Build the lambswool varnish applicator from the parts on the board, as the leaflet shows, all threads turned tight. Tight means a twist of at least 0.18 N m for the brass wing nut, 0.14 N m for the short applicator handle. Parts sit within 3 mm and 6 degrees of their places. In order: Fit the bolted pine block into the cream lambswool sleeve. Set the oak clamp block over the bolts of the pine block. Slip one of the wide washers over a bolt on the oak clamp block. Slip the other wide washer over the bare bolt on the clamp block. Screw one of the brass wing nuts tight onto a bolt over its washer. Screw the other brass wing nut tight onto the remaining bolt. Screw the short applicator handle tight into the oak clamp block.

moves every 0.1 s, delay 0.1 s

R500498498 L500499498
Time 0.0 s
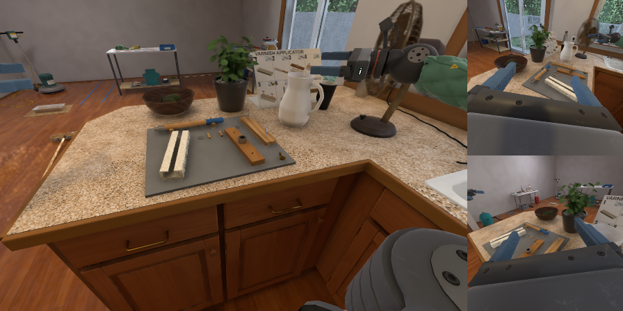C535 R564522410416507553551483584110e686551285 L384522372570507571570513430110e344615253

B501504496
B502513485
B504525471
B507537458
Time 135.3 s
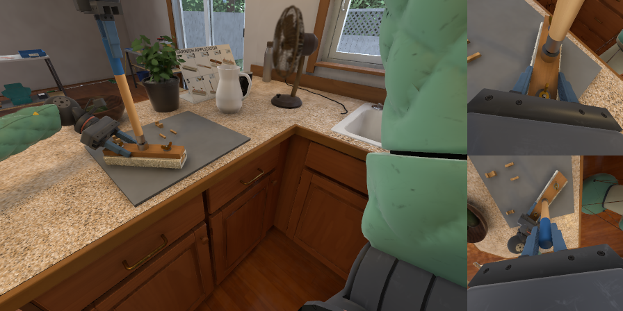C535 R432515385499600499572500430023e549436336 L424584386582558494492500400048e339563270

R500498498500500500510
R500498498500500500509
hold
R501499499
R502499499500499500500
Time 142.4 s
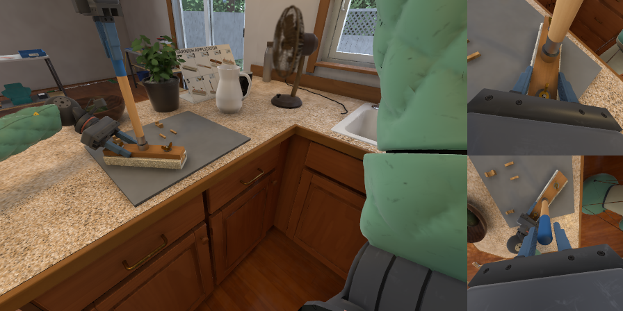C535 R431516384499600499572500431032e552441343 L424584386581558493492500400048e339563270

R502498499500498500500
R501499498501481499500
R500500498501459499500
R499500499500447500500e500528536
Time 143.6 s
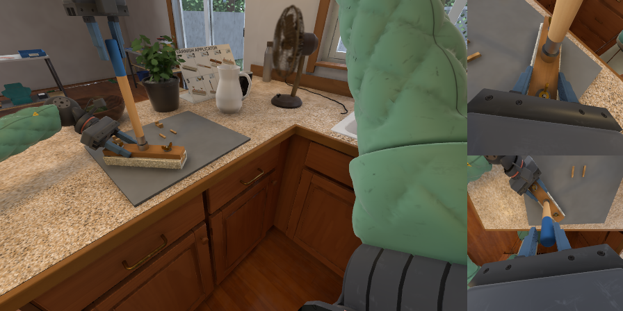C535 R431516384500600500544500590033e557463368 L424584385582557494492500400048e338563269

R500499498500443500500
R500499498499443500500e491525519
R501499498499444500500
R501498498500445500500e490524516
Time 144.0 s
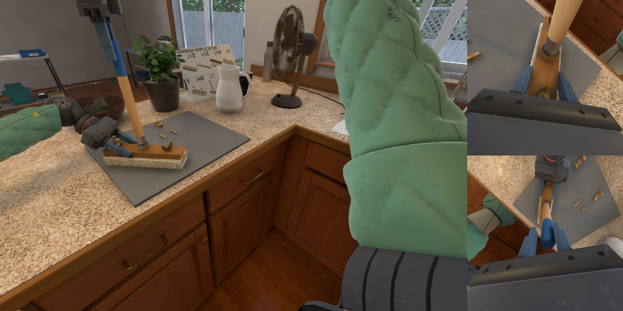C535 R431516383500600500453500588032e557475377 L424584385582558494492500400048e339563269

R500499498500443500500
R500499498500443500500e490523515
R501499499500443500500
R501498499500444500500e490522513
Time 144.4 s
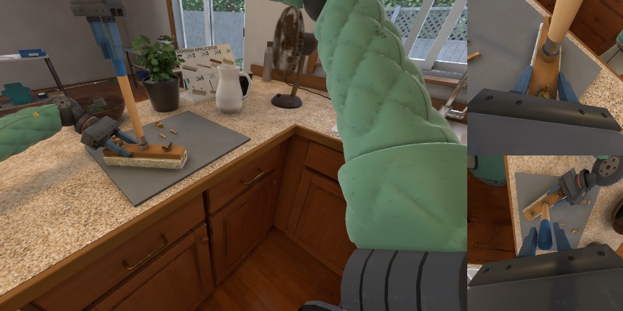C535 R431516383500600500403500523032e556484382 L424584385582558494492500400048e339563269

R501499499500444500500
R500498498500444500500e489521511
R500499498500445500468
R500499498500463500500
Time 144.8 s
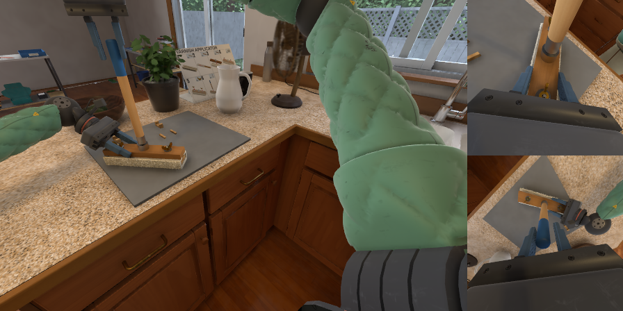C535 R432516383500600500417500444033e554491387 L424584385582557494492500400048e339563269

hold
R499499498500497500500
R499499498500501500500
R499499498500519500500e495496498
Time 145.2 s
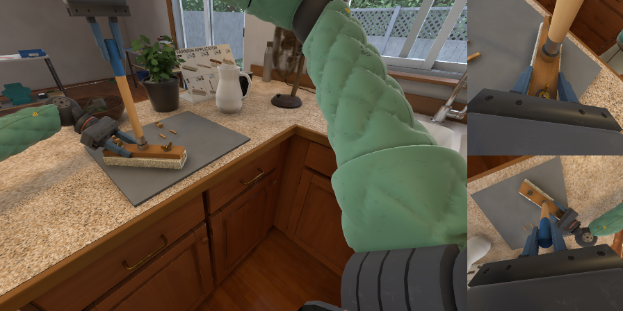C535 R432516384501600500426501433024e554493387 L424584385582558494492500400048e338563269

R499499498500541501500
R499499497500552501500e497487493
R499499498500555500500
R498499498500555500500e496485492
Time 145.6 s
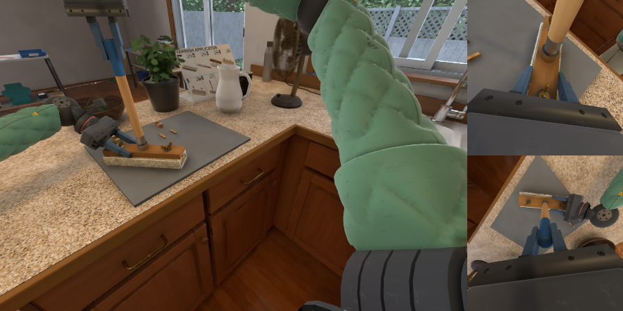C535 R432516383500600500401500486024e555488385 L424584385581558494492500400048e338563269

R499499498500554500500
R499499498500555500500e496485491
R500499498500556500500
R500499498500555500500e494484490
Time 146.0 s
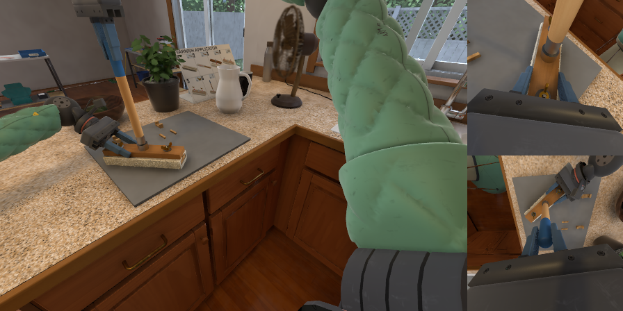C535 R431517384500600500429500571023e557479379 L424584385581558494492500400048e338563269

R500499498500554499500
R500499498499555499500e492482488
R500499498499554499500
R500499498499554499500e490483487
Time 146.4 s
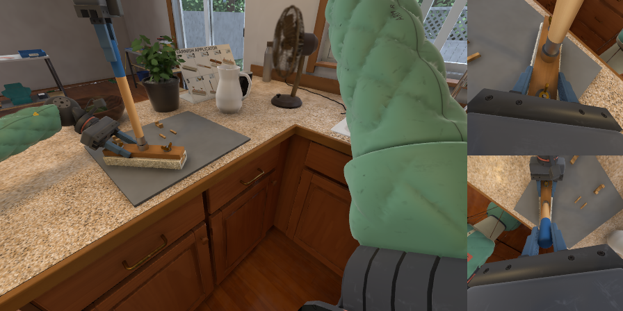C535 R431517384499600500492500600024e558472375 L424584385581558493492500400048e338563269

R500499498499555499500
R500499498499554500500e490483486
R500499498499555500500
R500499498499554500500e488481483
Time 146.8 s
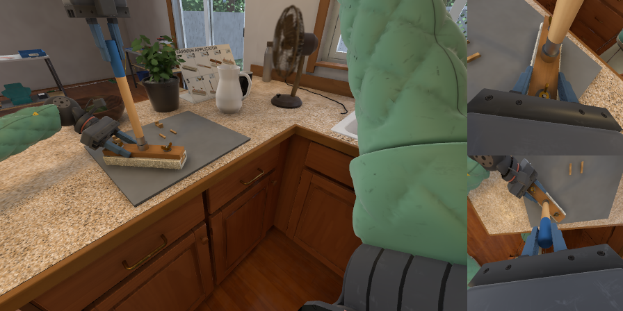C535 R431517384500600500568500573024e557463367 L424584385581558494492501400048e338563269

R499499498499554501500
R499499497500555501500
R500499498500553500500e485482480
R500499498500544500500e488492492
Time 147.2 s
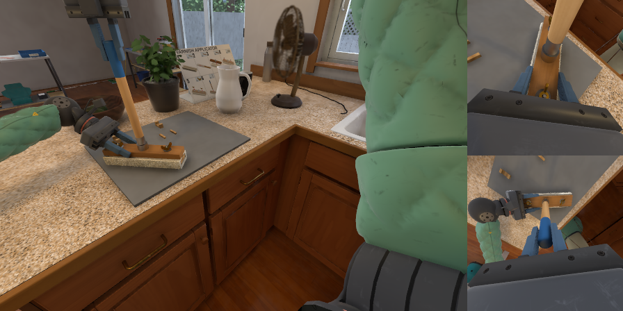C535 R431517384500600500600500501024e556453358 L423584385582558494492501400048e338564269

R500499498500533500500e493508509
R500499499500525501500e495517519
R500499499499523501500e496519521
R500499499499523501500e495515516
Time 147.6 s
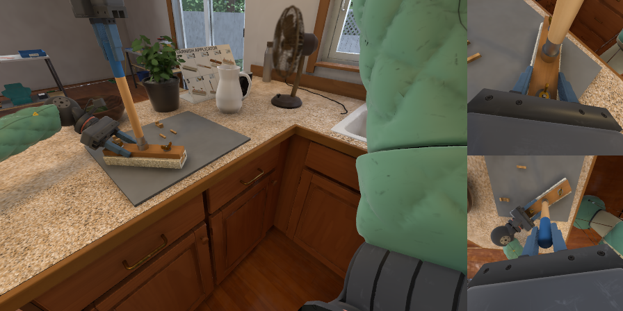C535 R431517384500600500587500451024e556454359 L424584386582557494492501400048e338564269

R500499498500523501500e494514514
R500499498500516500500e494513512
R500498498500507500500
hold
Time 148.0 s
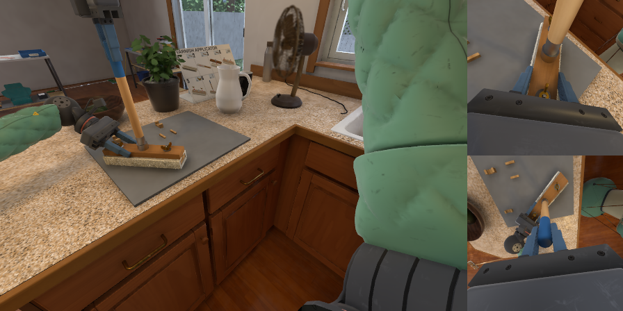C535 R431517384500600500574500433024e557456362 L424584385582557493491500400048e339563270

hold
R500498498500500500525 L501498499500499500522
hold
hold
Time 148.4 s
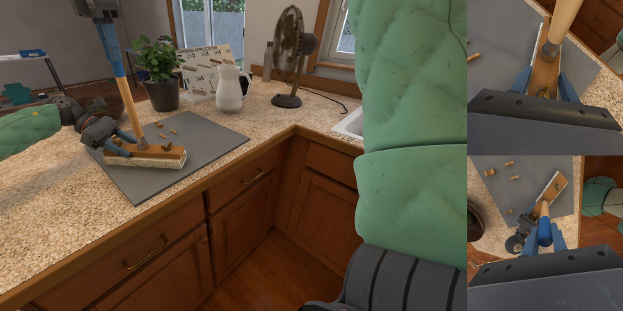C535 R431517384500600500574500433035e557456362 L424584385582557494492501400064e339563269

L500499499
R501494499 L500494499
R501483499 L500480499
R501469499501498500500 L495466495
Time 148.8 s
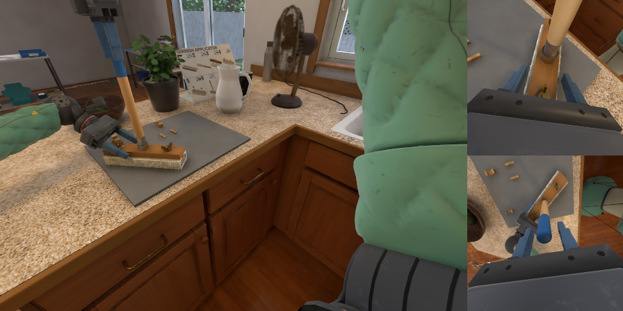C535 R431516384500600500574500432048e557456361 L424582385582557494492500400070e339563269

R503456498503492498500 L484458484
R509454495506485495500 L476461477499500500478e490484485
R521462489510477493500 L476467478
R534475484513472493500 L483479485
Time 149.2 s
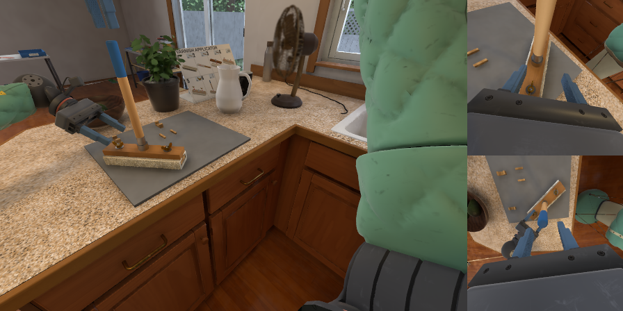C535 R436497382505599509587500450048e559451356 L415565378582557494493500400049e334555263

R545488482514471494500 L494490493
R547498482514472496500e543504497
R543508483514471497500e546509500 L502499501
R531514486513474499500e537514504 L501499500
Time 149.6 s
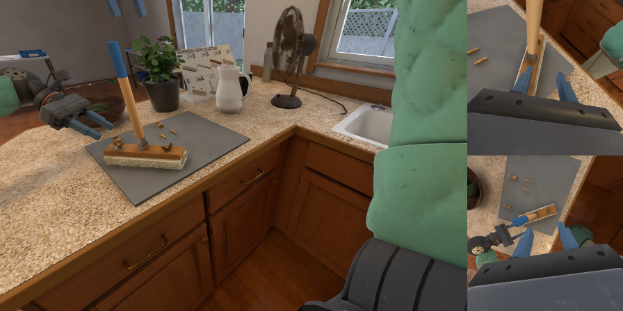C535 R454496375502595532600501491048e579452353 L413563377582557493492500400048e333554261

R517519491510479499500
R506517496506487500500
R500509498503494500500
R500501498
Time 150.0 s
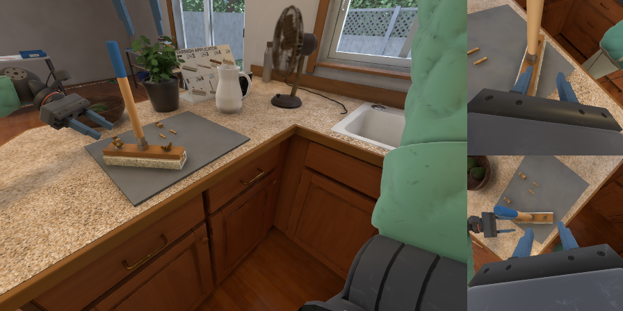C535 R458502373494591542599500513048e587456355 L413563377582557493492499400048e333554261

hold
hold
hold
hold
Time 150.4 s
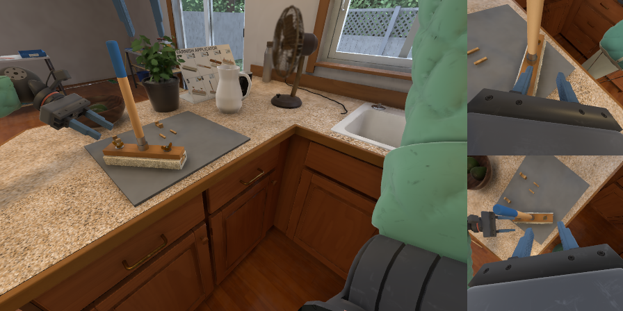C535 R459503373494591542599500513048e588456355 L413563377582557493492499400048e333554261

hold
hold
hold
hold
hold
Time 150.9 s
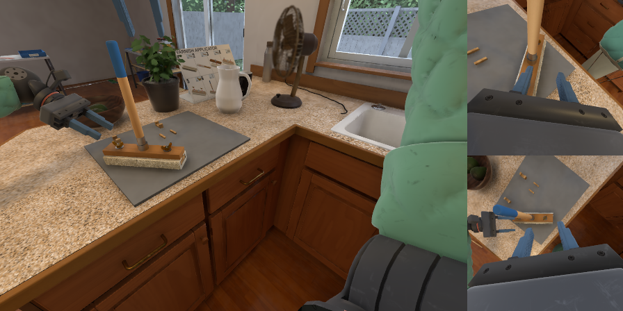C535 R458503373494591542599500513048e588456355 L413563377582557493492499400048e333554261

hold
hold
hold
hold
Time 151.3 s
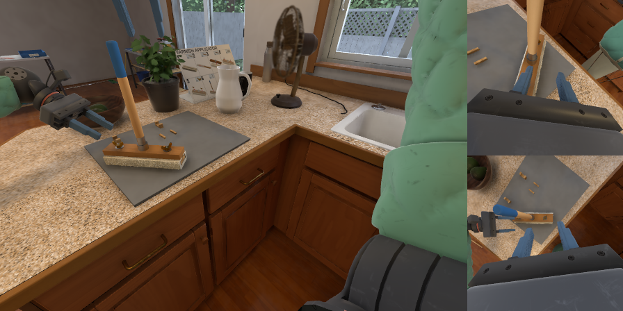C535 R458503373494591542599500513048e588456355 L413563377582557493492499400048e333554261

hold
hold
hold
hold
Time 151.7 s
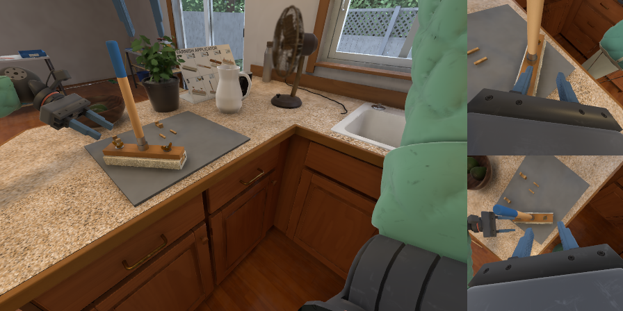C535 R458503373494591542599500513048e588456355 L413563377582557493492499400048e333554261

done
